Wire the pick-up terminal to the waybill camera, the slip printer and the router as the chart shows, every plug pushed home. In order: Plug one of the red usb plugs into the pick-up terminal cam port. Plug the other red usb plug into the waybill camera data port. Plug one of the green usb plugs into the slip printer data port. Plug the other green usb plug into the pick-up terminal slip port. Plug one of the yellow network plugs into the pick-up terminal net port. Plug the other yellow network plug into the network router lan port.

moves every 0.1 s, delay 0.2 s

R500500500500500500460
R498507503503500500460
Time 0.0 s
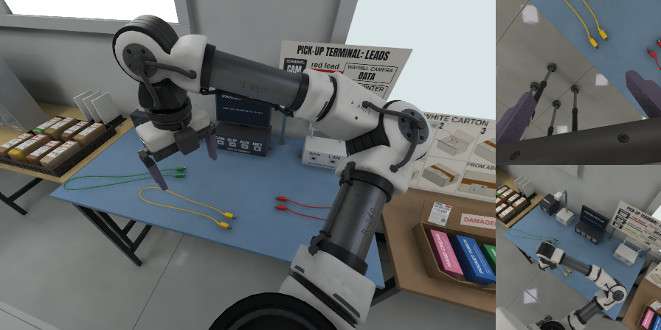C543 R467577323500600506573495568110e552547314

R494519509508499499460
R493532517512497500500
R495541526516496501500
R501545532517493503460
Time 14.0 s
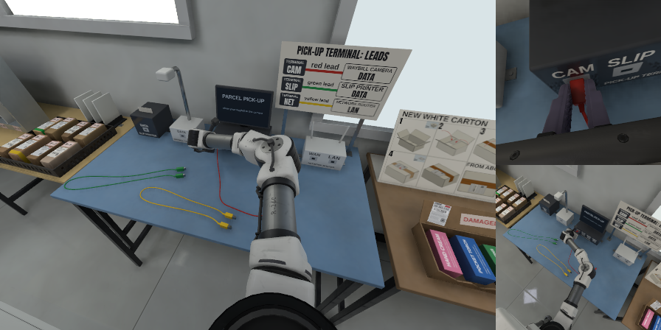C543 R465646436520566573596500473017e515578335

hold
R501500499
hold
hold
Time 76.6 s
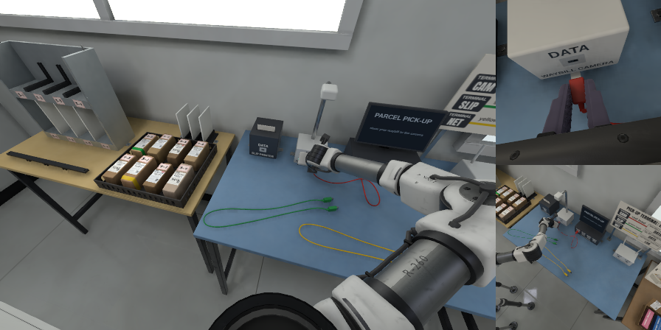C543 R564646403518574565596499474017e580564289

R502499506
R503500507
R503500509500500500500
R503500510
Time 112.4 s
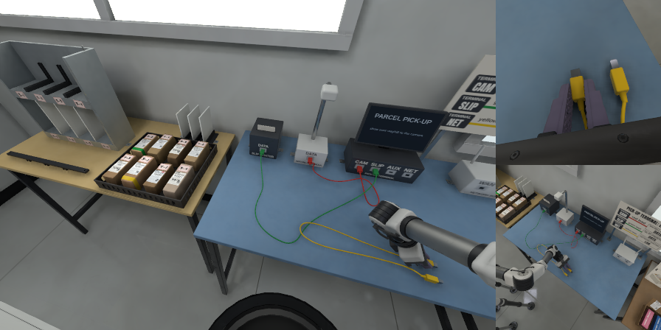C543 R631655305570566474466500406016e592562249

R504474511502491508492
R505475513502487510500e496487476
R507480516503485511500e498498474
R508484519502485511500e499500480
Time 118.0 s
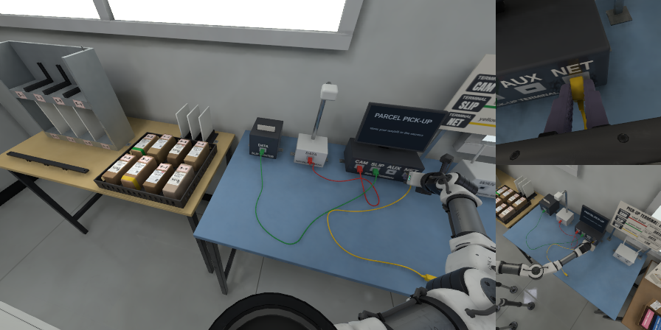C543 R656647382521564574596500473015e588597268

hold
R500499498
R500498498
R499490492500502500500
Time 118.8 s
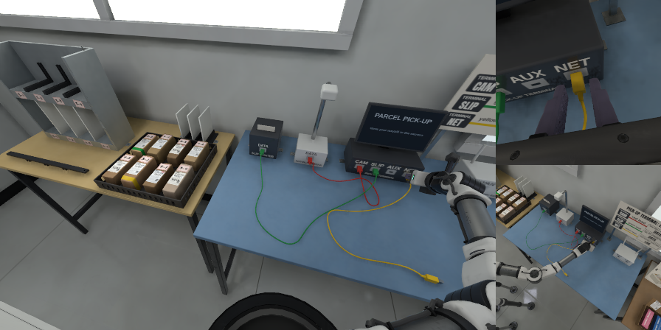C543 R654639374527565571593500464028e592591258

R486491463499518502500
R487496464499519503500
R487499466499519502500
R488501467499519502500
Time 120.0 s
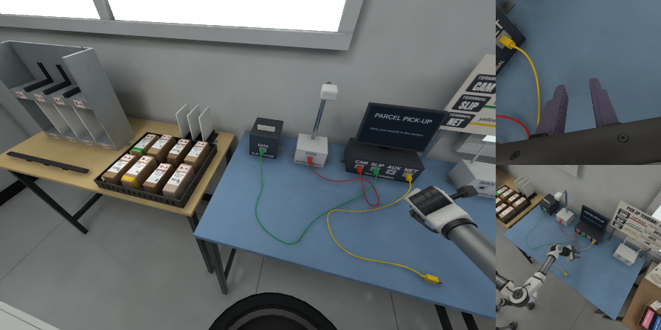C543 R639635333566569531539503408028e592575227

R489501468498520502500
R488504467499520502500
R487505466499519502500
R487507466498519502500
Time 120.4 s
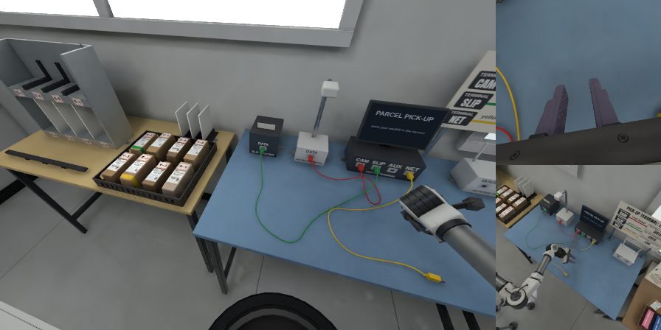C543 R634635319570571511512503401028e591574225

R487509466498520502500
R487514465499520502500
R487518465499519502500
R489519471499516502500
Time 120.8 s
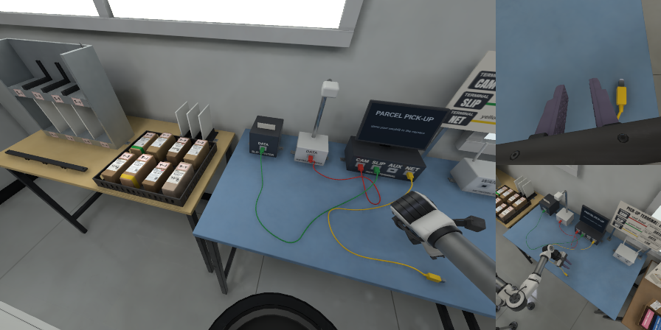C543 R628638304569572490485502401028e591577222

R491518479499513501500
R495512488499507501500
hold
R500500499
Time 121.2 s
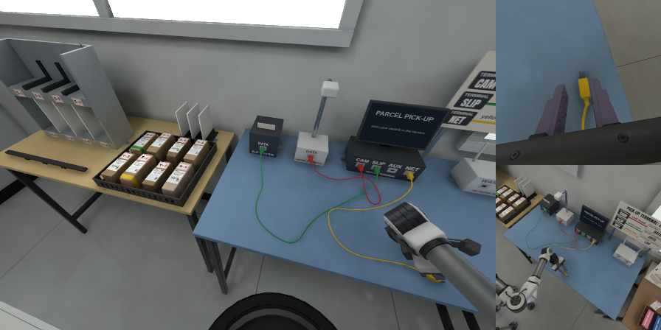C543 R624645294564573478467500406028e590582220

hold
hold
Re502486504
Re502471509
Re501465511
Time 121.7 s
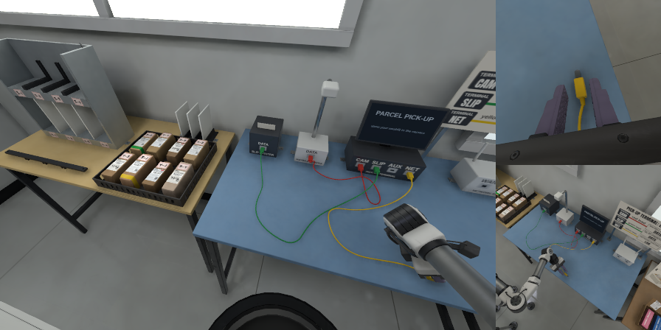C543 R624645294564573477467500406028e590580221

Re500466513
Re499466514
Re498468514
hold
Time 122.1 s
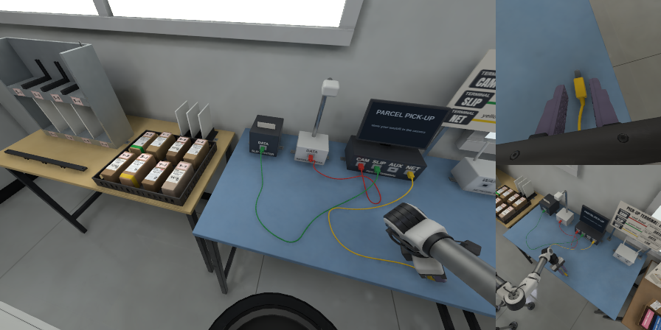C543 R625645295565573477467500406028e590565226

hold
hold
R507505497500502500500
R514510495
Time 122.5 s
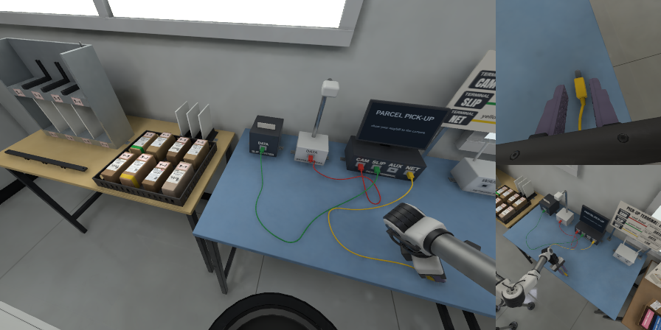C543 R625645294564573477467500406028e590561228

R511513496
R504512498e503504502
R500507500
R499503500
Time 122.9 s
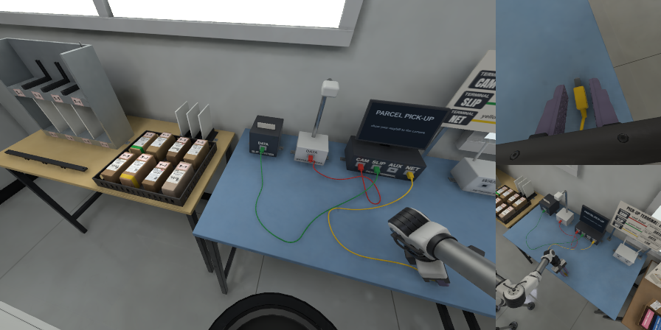C543 R628650293564573476465500406028e591565228

hold
R500500500500501500483
hold
hold
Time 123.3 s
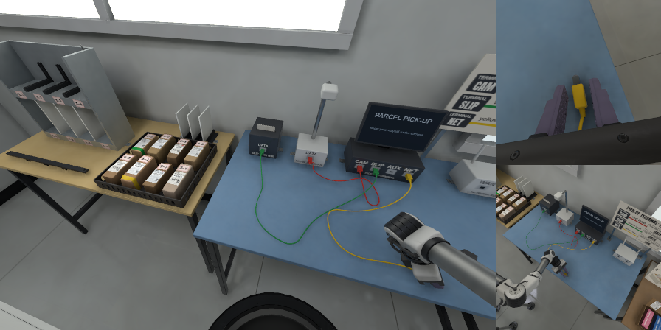C543 R628653293564573476465500406028e591566228

hold
hold
hold
R500500500499500501500
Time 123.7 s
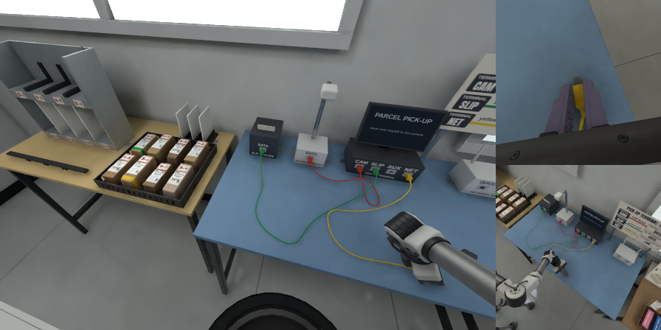C543 R628653293564573476464500407013e591566229

R501499501493500503500
R502499503486500505500
R501499504483500506500
R501499503482500507500
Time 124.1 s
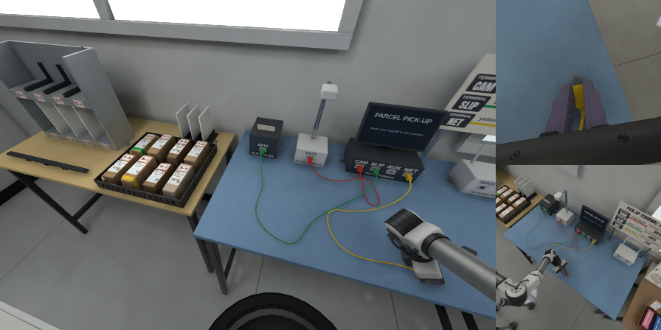C543 R629652294560572466465486407013e592566234

R501499502482500507500
R501500503482500506500
R501501504482500506500
R501501504482500506500
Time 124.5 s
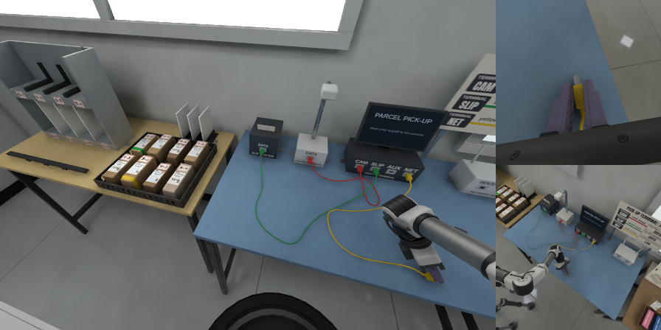C543 R629652295553566447468459415013e593567247

R501502504483500507500
R501503504483500507500
R502504505483500506500
R502505505484499506503
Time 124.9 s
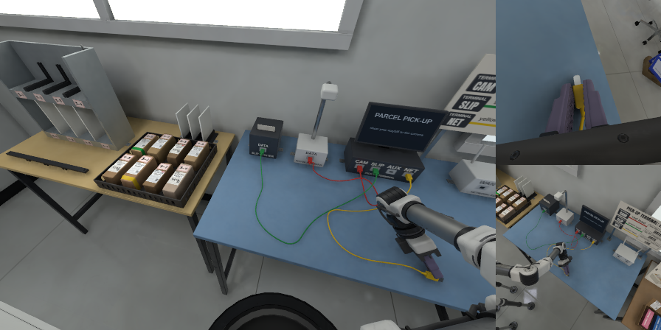C543 R630653296547557433472438427013e592571261

R501504503490499504500
R500504502
R501505503503500500500
R502506505506499499500
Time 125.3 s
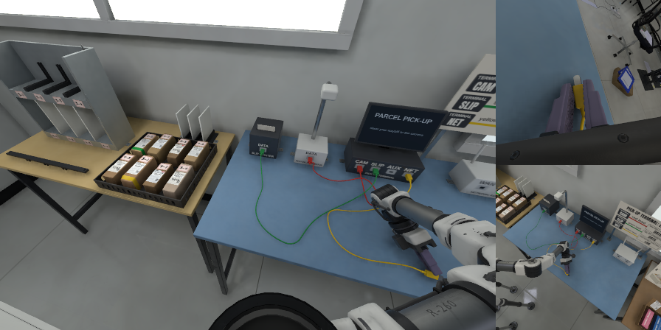C543 R630653297545547424476425439015e590574269

R502506505512499496500
R501505505517500495500
R500505503519500494500
R500504502520499494500
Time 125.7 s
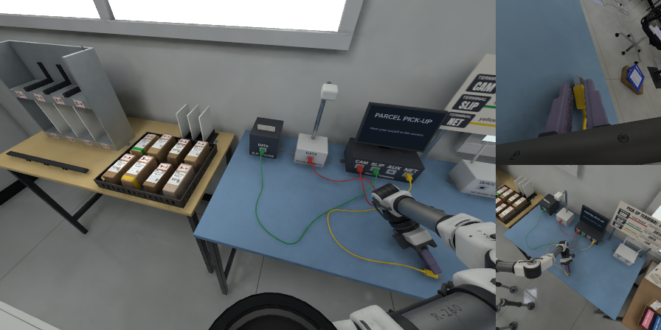C543 R631653299547555431472435429015e591572265

R501503503520499494500
R500502501519500494504
R501502502519500494500
R500502502519500494500
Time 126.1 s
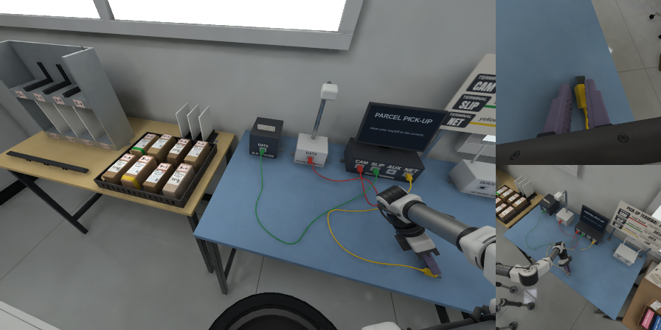C543 R631653299554566447468458415017e592568253

R498500499516500493500
R497499497513499492500
R496501494509499492500
R495503493507499493500
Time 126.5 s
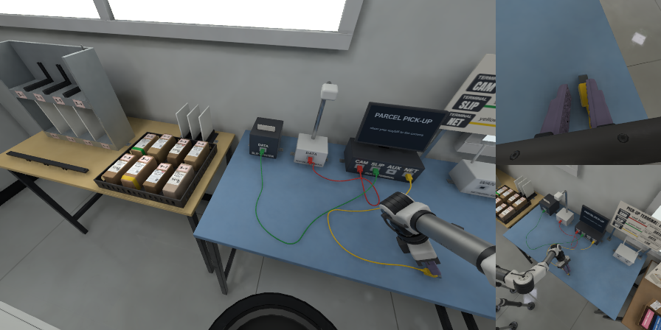C543 R630652299562570464465484408021e592566243

R494505491505500495500
R495505490505500496493
R497503494506500496500
R499503499508500497500
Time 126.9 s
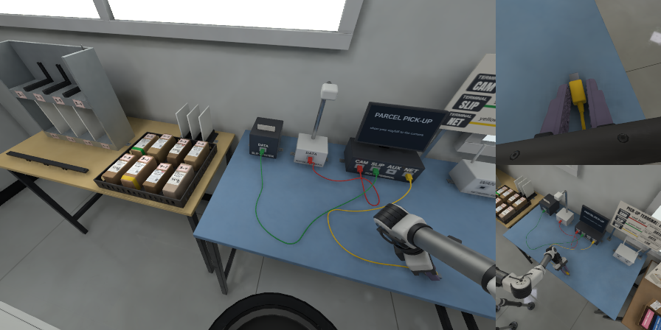C543 R628654295568567470465493407021e592566238

R500506501
R500509501
R500508500500500500500
R500506500
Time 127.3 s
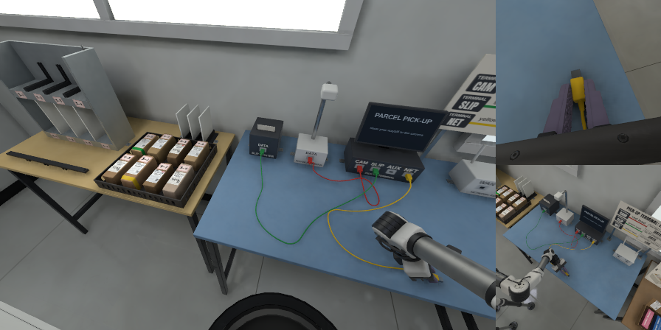C543 R628655296569567474465500406016e592567236

hold
hold
R500495500501500501492
R500484500501500501492
R501473499500500500492
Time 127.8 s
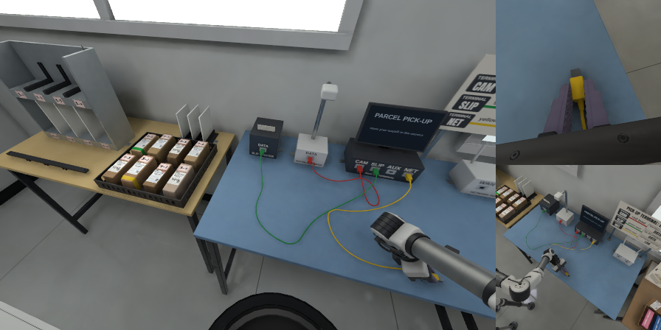C543 R628655295570567474465500406016e592567235

R500469499
R500473500
R500479501
R500488501
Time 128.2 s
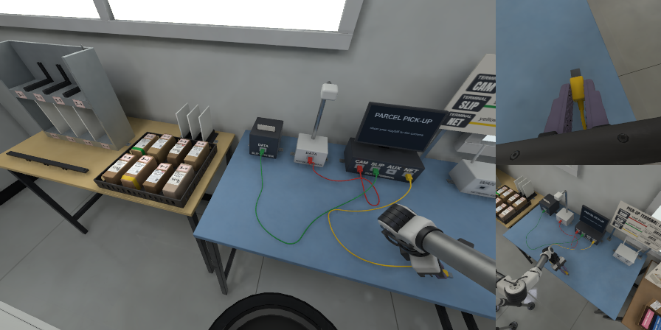C543 R628643295570567474465500406015e590559232

R500496500
hold
hold
B500499500
B500496500
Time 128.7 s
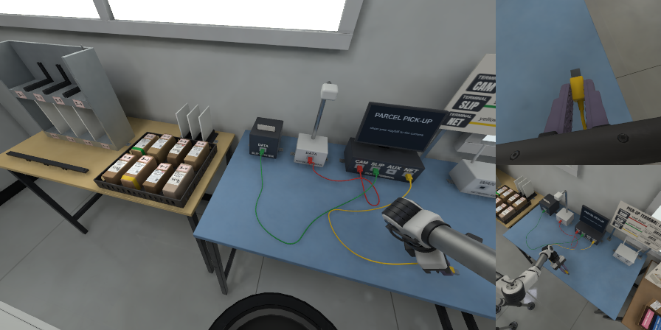C543 R628640295570567474465500407015e590557232

B500493500
B500489500
B501485500
B501480500
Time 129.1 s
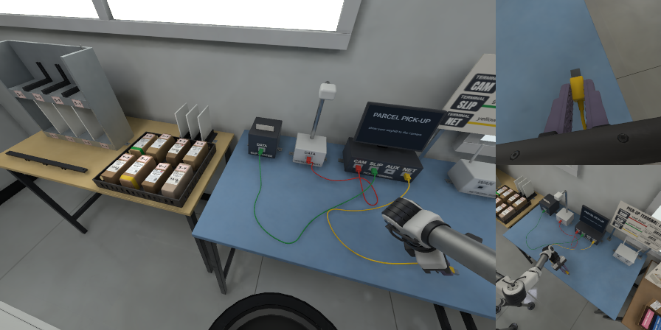C543 R628640295570567474465500406015e590557232

B501477500
B500474500
B500471500
B501468500
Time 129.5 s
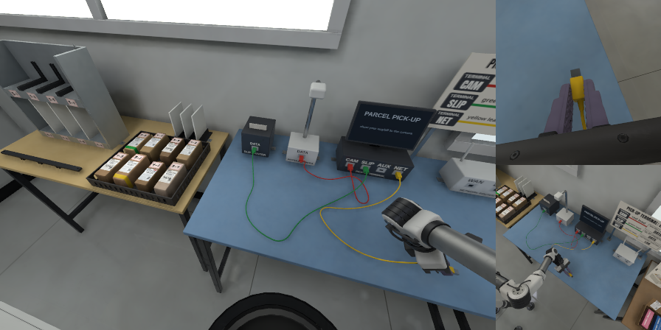C543 R628640295570567474465500407015e589557232

B501465501
B501462501
B501460500
B501459500
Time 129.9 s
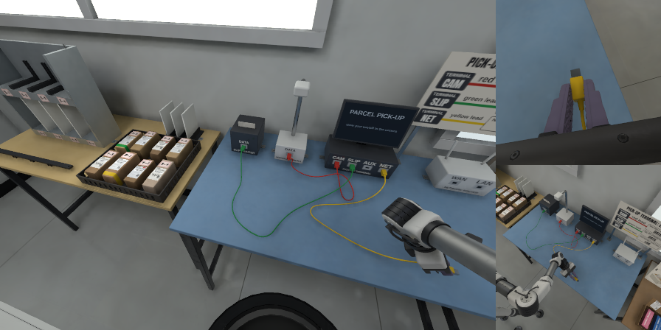C543 R628640295570567474465500406015e590557232

B501458500
B502456500
B502455500
B501454501
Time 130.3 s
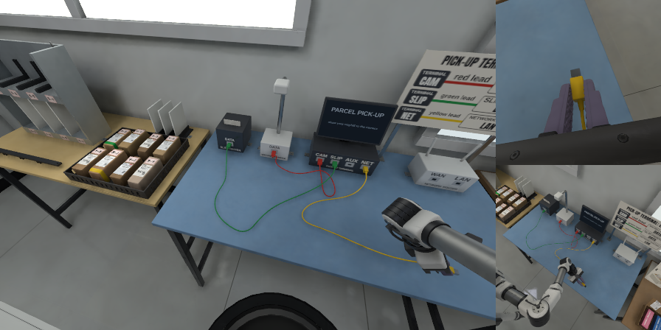C543 R628640295570567474465500407015e590557232

B501454501
B501455500
B501455500
B501456500
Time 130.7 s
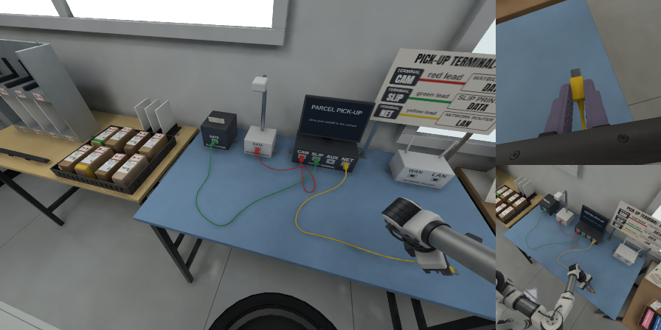C543 R628640295569567474465500407015e588557233

B501457500
B501459500
B501461500
B501463500
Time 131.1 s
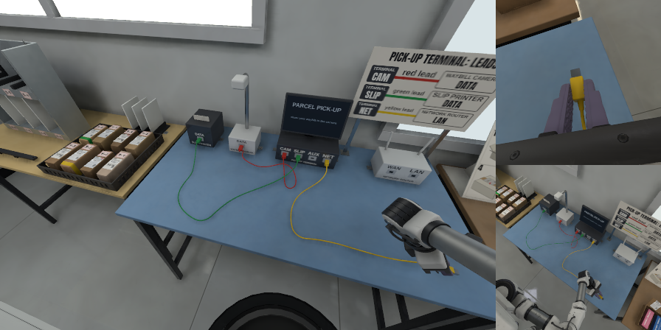C543 R628640295569567474465500407015e590557232

B501465500
B501468501
B501471501
B501474500
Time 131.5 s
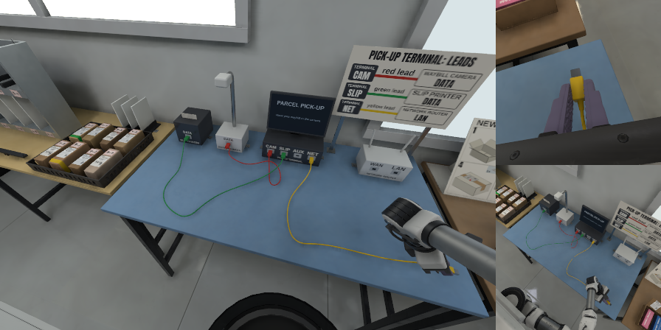C543 R628640295569567474465500407015e588557232

B501478500
B501481500
B500485500
B500489500
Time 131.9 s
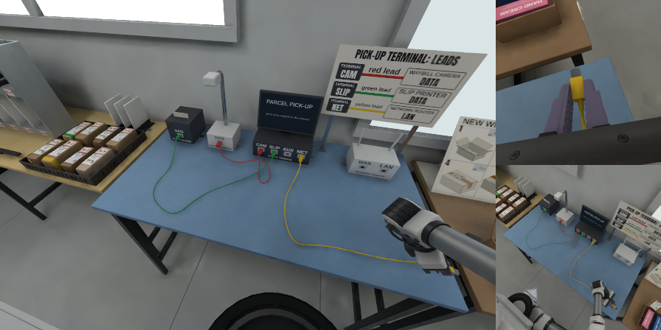C543 R628640295569567474465500407015e590557232

B500493500
hold
hold
hold
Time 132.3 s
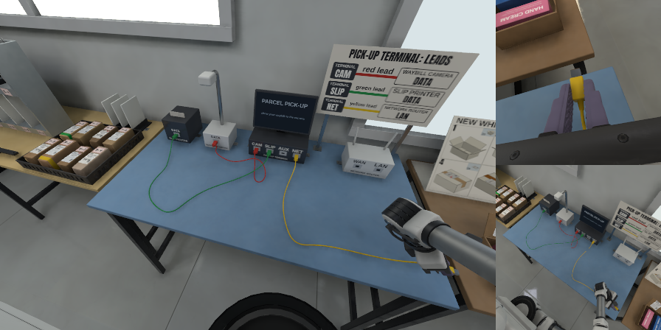C543 R628640295569567474465500406015e590557232

hold
hold
R500500511500498501500
R499499522501494502500
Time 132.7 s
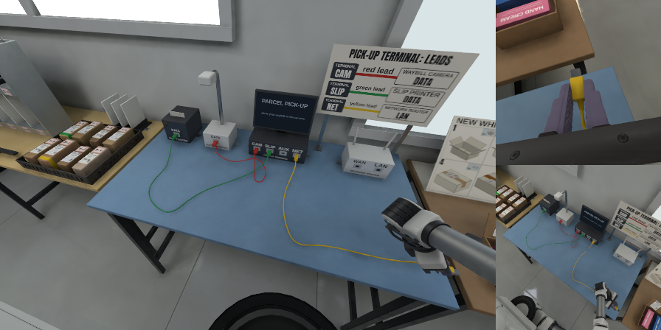C543 R628640295570567474465500406015e590557232

R499499530501489504500
R500499532502486506500
R500499532502483507500
R500498532502482507500
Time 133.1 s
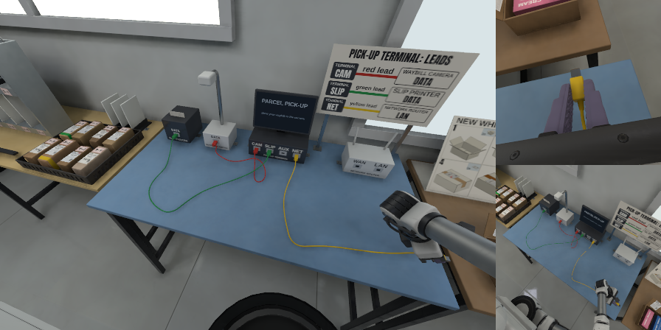C543 R628640306568571484478499403015e590558235

R500498530501482506500
R499499530500483506500
R499499529500482506500
R499499529500482505500
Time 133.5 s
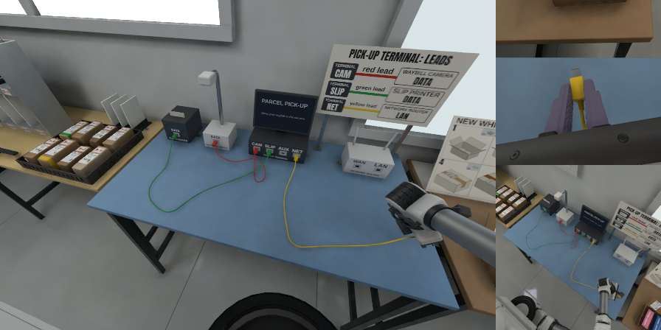C543 R627639320563578502503499400015e590558236

R499499527500482504500
R499499528500482503500
R499499528500482502500
R499499528500481501500e501501508
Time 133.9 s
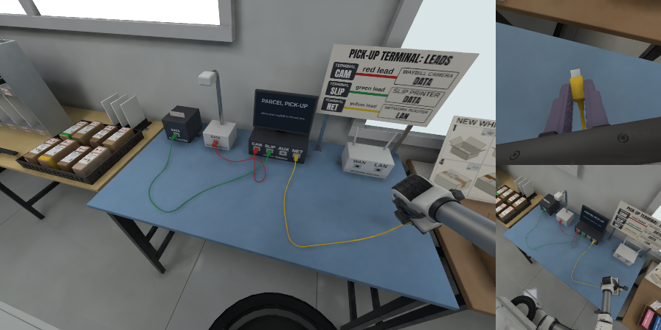C543 R627639333554582519533500405015e591559238

R498499528500481500500e501501508
R498498528501482499500e501503508
R498499528501482498500e501504507
R499499527502482497500
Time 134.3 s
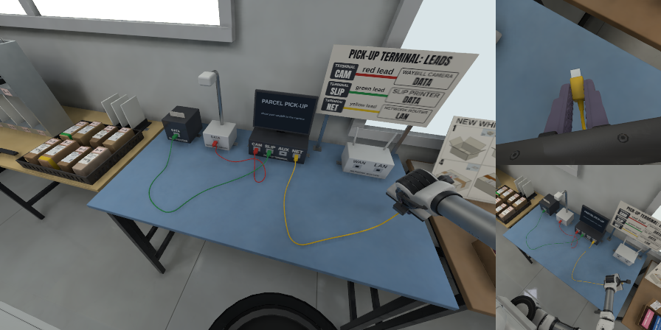C543 R626639344548582531554500416015e591560241

R499500527503482497500
R499500527504482497500
R499501528505482496500
R499502528505483496500
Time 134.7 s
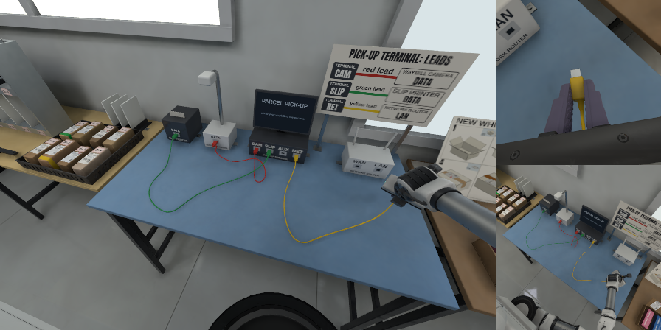C543 R626639355541579546574500433015e592563244

R500503528506483496500
R500504528507483497500
R501507528507483497500
R501509528507484497500e501515515
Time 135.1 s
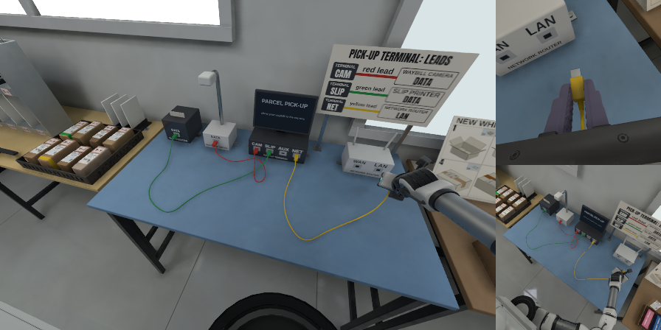C543 R626640367532572562589500454015e593568248

R502510525506487497500e500513516
R503510520505491498500e500515514
R502506511503495499500e500510508
R501502503
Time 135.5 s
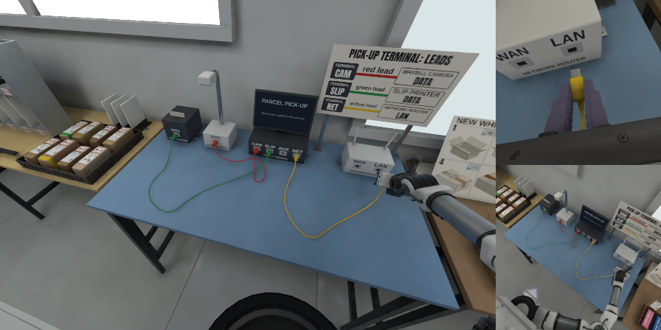C543 R627644379521565573596500473015e593574254

hold
hold
R504503509
R507504516
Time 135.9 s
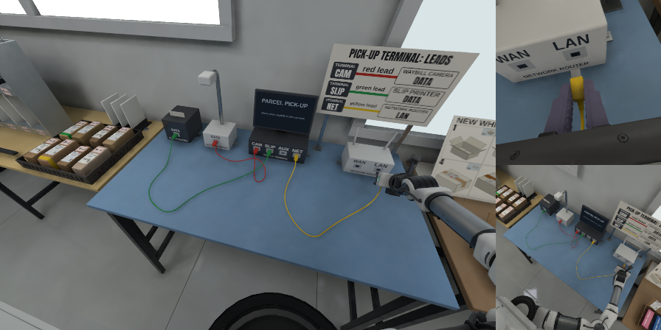C543 R627644379520565574596500474015e593575254

R506504516
R504501510
R502499507
R502499507
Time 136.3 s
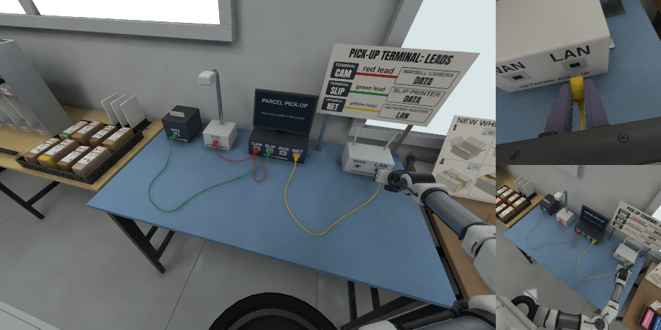C543 R629646385520565573596500474015e592578260

R502500510
R504499512
R504499512
R503499511
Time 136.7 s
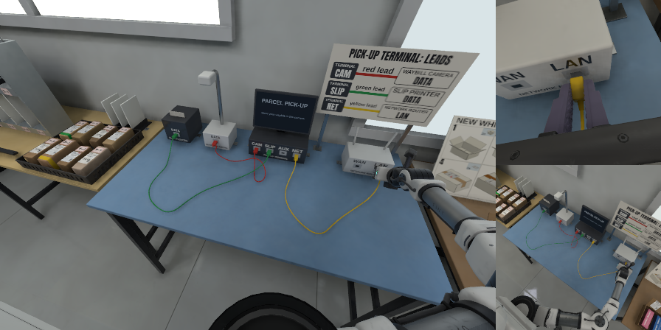C543 R630646388520566573597500474015e592580264

hold
R502499506
R501499502
R500500498
R499500497
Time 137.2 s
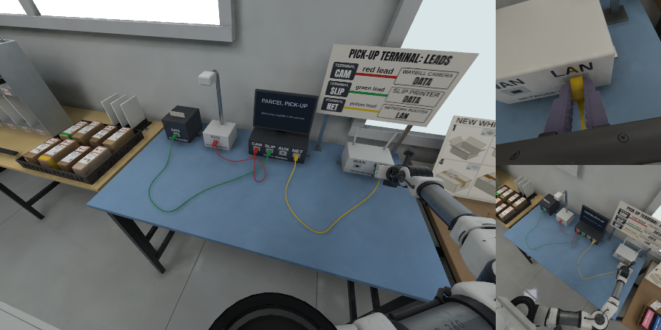C543 R630646389520566573597500474015e591581265

hold
R499499498
hold
R499499498500500500513
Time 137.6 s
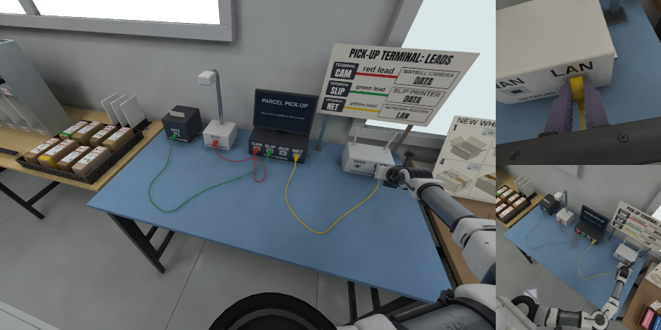C543 R630646388520565574596500474015e591580264

hold
hold
hold
hold
hold
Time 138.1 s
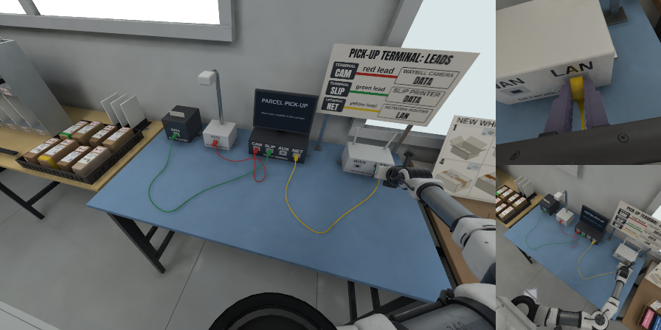C543 R630645388520565574596500473028e591580264

R500500499
R498493494
R497483487
R494474478
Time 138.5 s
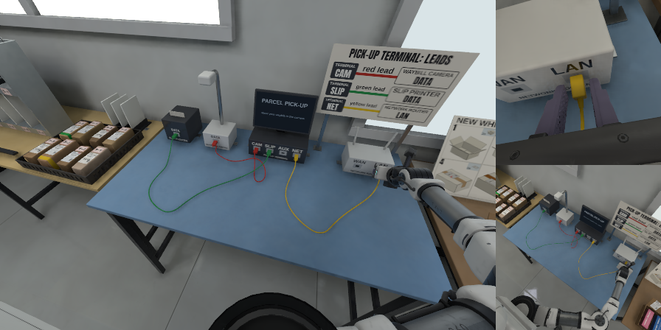C543 R630644387520565574596500473028e592579262

R492470471
R491469467
R490470466
R490471465
